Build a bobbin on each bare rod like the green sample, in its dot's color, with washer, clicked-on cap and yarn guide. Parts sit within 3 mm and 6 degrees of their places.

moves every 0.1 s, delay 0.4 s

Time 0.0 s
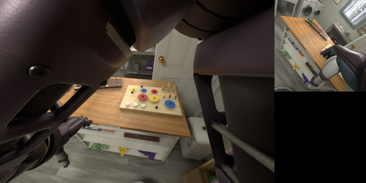C539 R456566276500600500489500599081t513490603i518589604m503590605r489590602l476588586e515488270 E494539

hold
Rm500499500
Ri498500500m500484499r500491501l500498501
Ri496500500m500463488r500464495l502480506
Ri496500500m501452468r502446473l505455497
Ri497500500m502463463r502455456l506448474
Rm502483472l504465460
Rr501496480
Rm500498494l500499487
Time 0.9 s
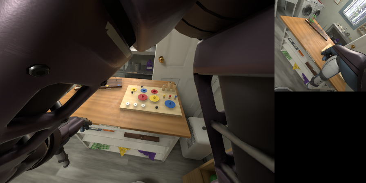C539 R456566276500600500489500599069t513490603i514589604m504554594r489555597l478567591e515488270 E494539

Rm500500496r500500498l501500498
Rr500501496l500501497
Rr500500498l501500498 B500500502
Rr500500498
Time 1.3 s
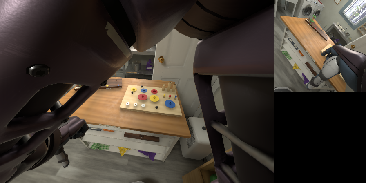C539 R456566276500600500489500599061t513489603i513589604m505537566r492533559l482532553e515488270 E494539

Rr500500499l500500499
hold
hold
R508503507t500512501i500489501e507504511
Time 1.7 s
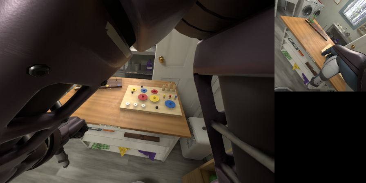C539 R456566276500600500489500599061t513489603i513589604m505537563r492533557l483532551e515488270 E494539

R517507515500501501500e515507522
R530511525500502501500t500513501i500486501e527509529
R538514532500503501500t500512500i500487500e534505524
R543515536500503501500t500513500i500487500e539502516
R543515537500503502500t500512500i500488500e541503514
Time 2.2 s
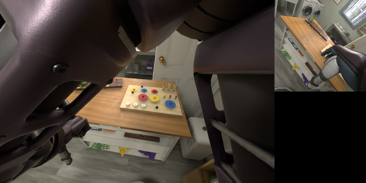C539 R459567279499600500489500599048t513498605i513580605m505537563r492534556l482533550e518490275 E494539

R543515536500502502500t500510500i500489500e543508516
R543516536500502501500t500509500i500495500
R543516536500503501500t500503500
R543516537500503501500t500506499i500491498m500500499r500500499e551524518
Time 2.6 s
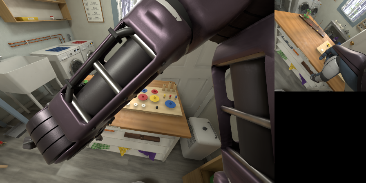C539 R475573293497600500493500600027t513512605i513565605m505537563r492534556l482533550e533492282 E494539

R543516536501503501500t500502500i500498500r500501500
R543516536501503501500t501510498i501491498m500500499r500500499l500500499
R542515536501503502500t500499500i500502501m500500501r500500501l501500500e552531504
R541515536500503502500t499499500i499502500m500500501e554538502
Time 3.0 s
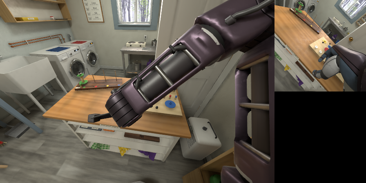C539 R490579306495600499496501600017t513519605i513560605m505537563r492534556l482533550e547496288 E494539

R542515536t499496501i499505501l500500501e553546499
R542515536501502501500e549548495
R542515536501503501500e544546491
R542515536501503502500r500500499e535540488
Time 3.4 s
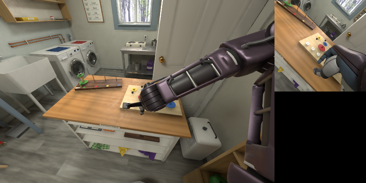C539 R509586322492600500500500600011t513523604i513555605m505537563r492534556l483533550e573512292 E494539

R542515536501503502500e528534487
R542515536501503501500e523530488
R542515536501503501500e515521491
R542515536501503501500e511517493
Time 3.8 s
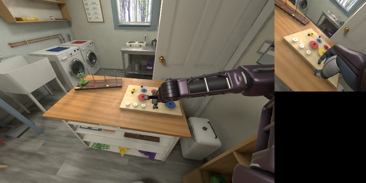C539 R527593337490599500503500600014t512521605i513558605m505537563r492534556l482533550e591529289 E494539

R542515536501503502500e506511496
R542515536501503502500e503514500
R542515537501503502500e501517503
R542515536500503501500
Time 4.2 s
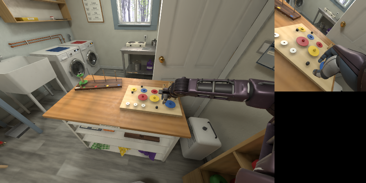C539 R544599352488599501507500600014t512521605i513558605m505537563r492534555l482533550e598539285 E494539

R542515536501503501500
R540515536501502501500
R537514534501502502500
R533513530501502502500
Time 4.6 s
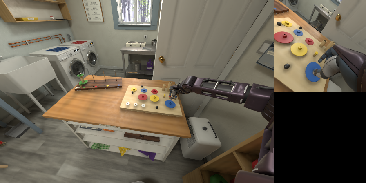C539 R562606367485599501511501599014t512521605i513558605m505537563r492534555l482533550e598545286 E494539

R525512523501502501500
R516511516
R506508508501501500500
R501504503
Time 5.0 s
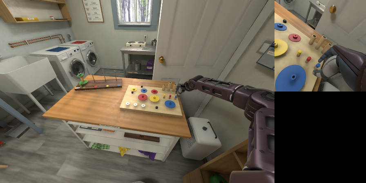C539 R578612380483599502514501599014t512521605i513558605m505537563r492534555l482533550e593551292 E494539

hold
hold
hold
hold
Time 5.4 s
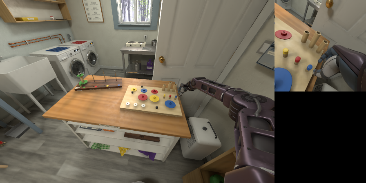C539 R583616385483598502515500599014t512521605i513558605m505537563r492534555l482533550e589556295 E494539

R498499498
R497499497
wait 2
R499498499
hold
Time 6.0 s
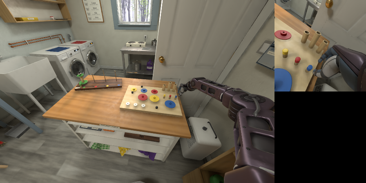C539 R582616385483598503515500599014t512521605i513558605m505537563r492534555l482533550e589556295 E494539

hold
R497497496
R496497493
R497498493
R498501496
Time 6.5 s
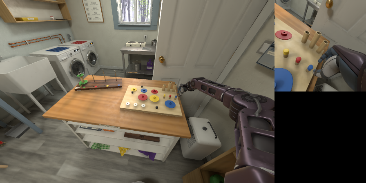C539 R582616385483598503515500599014t512521605i513558605m505537563r492534555l482533550e589556295 E494539

hold
hold
hold
hold
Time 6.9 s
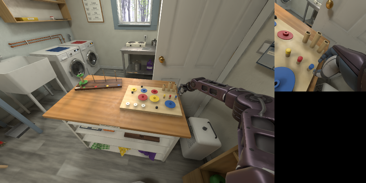C539 R581616383483598503515500599014t512521605i513558605m505537563r492534555l482533550e591555294 E494539

R496503499
R493508499
R492514499
R494516500t500506500i500496500
R496514500
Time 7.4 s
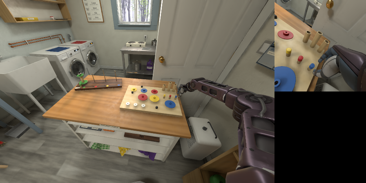C539 R581616383483598503515500599014t512521605i513558605m505537563r492534555l482533550e591555294 E494539

R497510499i500495500e496502504
R498505499t500505500i500495500e497500503
R499502499t500505500i500495500
Rt500505500i500495500
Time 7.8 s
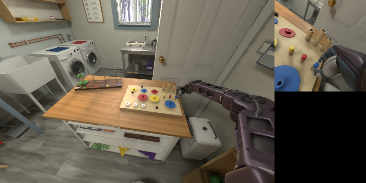C539 R579622383483598503515500599011t512523605i513556605m505537563r492534555l482533550e589558296 E494539

Rt501504499i501496499m500500499
Rt501508497i502491497m500500497r500500498l500500498
R499500499t501511495i502488495l501500498
Rm500500497r500500497
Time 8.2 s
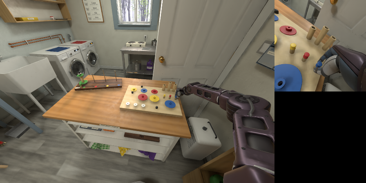C539 R578624383483598503515500599004t512528605i513552606m505537563r492534555l482533550e588558296 E494539

R498500498t501513496i502488496m500500497l501501498
Rr500500498
Rm500500497r500500498l500500498
hold
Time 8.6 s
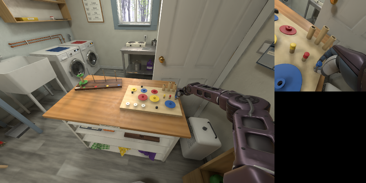C539 R579625383483598503515500599003t513529604i513551605m505537560r492534554l482533549e588558296 E494539

Rt502511497m500500497r500500498l500500498
hold
R499495499m500500498r500500498l500501498
R499486499
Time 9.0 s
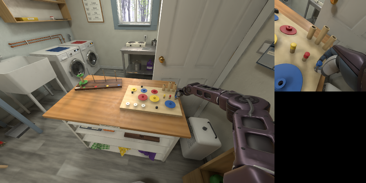C539 R578625383483598503515500599002t512530604i514551605m505537557r492534551l482533547e588558296 E494539

R499474499t502511496i501487496m500501498r500501498l500501498
R499463498
R499462498
R499468499
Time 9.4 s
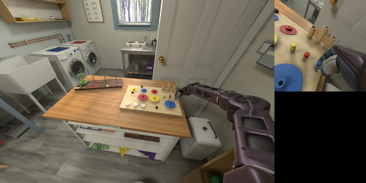C539 R578624383483598503515500599002t513530605i514551605m506537554r492534549l482534545e589557296 E494539

R499480499t501512496r499501499l500501500
R499490499
hold
hold
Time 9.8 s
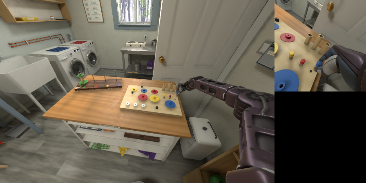C539 R578611383483598503515500599003t513529604i513551606m506538553r492534548l482534543e591551294 E494539

hold
B504504501
R499499499 B510510502
B517517502
B523524503
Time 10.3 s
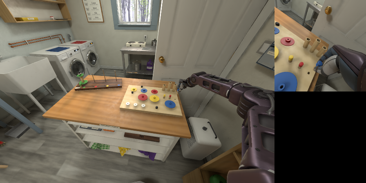C539 R578607383483598503515500599003t513529604i513551606m506538553r491535547l482535543e591550293 E494539

B530531504
B536537505
B540541506
B543544507
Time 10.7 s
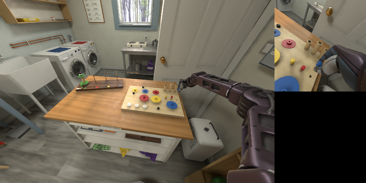C539 R578607383483598503515500599003t513529604i513551606m506538553r491535547l482535543e589550295 E494539

B547547507
B548549507
B549550507
B548550507
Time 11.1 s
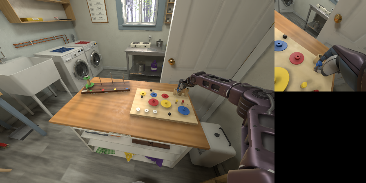C539 R578607383483598503515500599003t513529604i513551606m506538553r491535547l482535543e588550296 E494539

B547549506
B544546506
B541542506
B537537506
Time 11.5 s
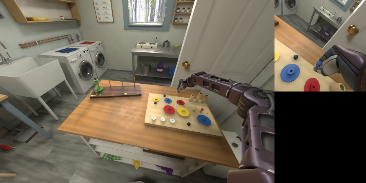C539 R578607383483598503515500599003t513529604i513551606m506538553r491535547l482535543e591550293 E494539

B532532505
B526526504
B520520503
B513513502
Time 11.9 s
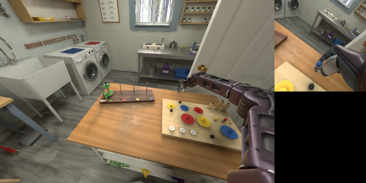C539 R579607383483598503515500599003t513529604i513551606m506538553r491535547l482535543e590550295 E494539

hold
hold
hold
hold
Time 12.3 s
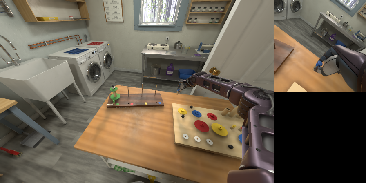C539 R579607383483598503515500599003t513529604i513551606m506538553r491535547l482535543e592550293 E494539

hold
R498499500 E499500
E484500
R500499498 E456500
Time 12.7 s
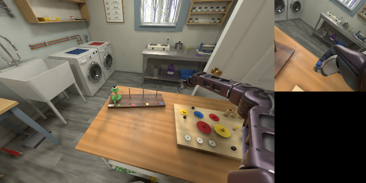C539 R579607383483598503515500599003t513529604i513551606m506538553r491535547l482535543e591550294 E494539

E426500
E409500
E415500
Rt500511496i502487495r500501500 E441500
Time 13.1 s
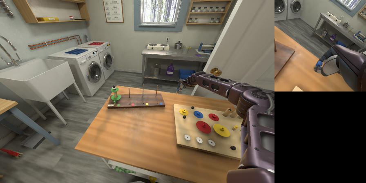C539 R574607386483598502512500599003t513529604i513551606m506538553r491535547l482535543e589550296 E492539

hold
hold
hold
hold
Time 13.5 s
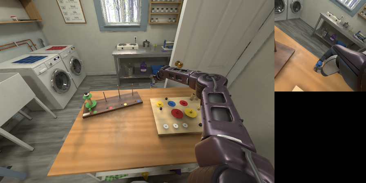C539 R515607401483598496478500598003t513529604i513551606m506538553r491535547l482535543e561550322 E472539

hold
hold
R491501491
R481504482500499500500
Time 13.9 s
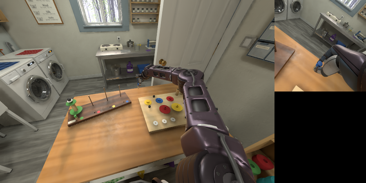C539 R503607402483598495471500596003t512529604i513550605m506538553r491536547l482535543e553550326 E468539

R469507472500498500500
R462509465500497500500
R457511461500497500500e491494502
R458512461500498500500
R464510467500498500500
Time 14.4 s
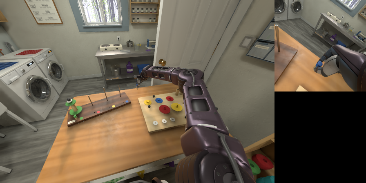C539 R498608398483598495470500595003t512529604i513550605m506538553r491536547l482535543e554549326 E468539

R473509475
R481508482
R486508486499499500500
R492506492
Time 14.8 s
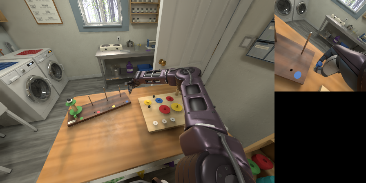C539 R482613383484599495467500594003t512529604i513550605m506538553r491536547l482535543e549548328 E468539

R497504497
R500502499
hold
hold
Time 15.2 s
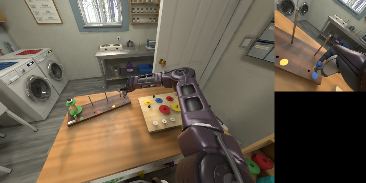C539 R475616377484598494466500594003t512529604i513550605m506538553r491536547l482535543e547549328 E468539

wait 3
R501499499
Rt502513496
hold
hold
R500501499501500500500
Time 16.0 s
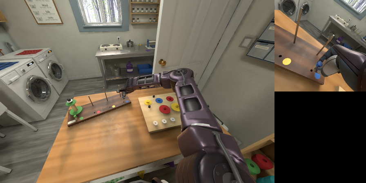C539 R474618376484598493465501594003t512529604i513550605m506538553r491536547l482535543e546550328 E468539

R500503499
R500504498
R500504498
R500504498
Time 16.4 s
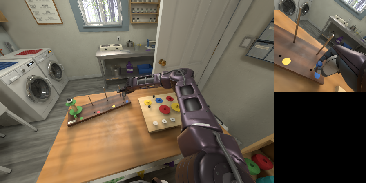C539 R474618376484598494465500594003t513529604i513550605m506538553r491536547l482535543e546550328 E468539

R500504499
R500504499
R500499499
hold
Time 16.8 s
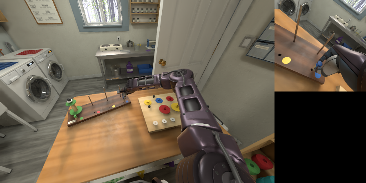C539 R475620376484598494465500594003t513529604i513550605m506538553r491536547l482535543e546551328 E468539

hold
hold
hold
hold
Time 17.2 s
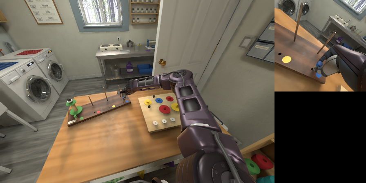C539 R475620376484598494465500594003t513529604i513550605m506538553r491536547l482535543e546551329 E468539

hold
R500500499
hold
R500501499
R500502499
R500503498
R500499499
hold
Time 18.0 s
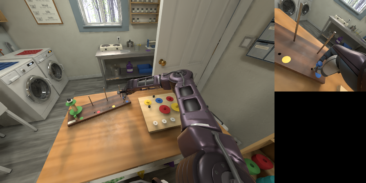C539 R475620376484598494465500594003t513529604i513550605m506538553r491536547l482535543e546551328 E468539

hold
hold
hold
hold
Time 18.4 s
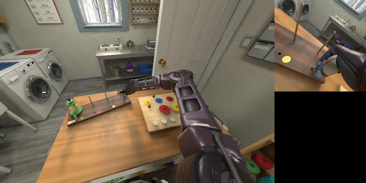C539 R475620376484598494465500594003t513529604i513550605m506538553r491536547l482535543e546551328 E468539

R499498498
R499496498
hold
hold
hold
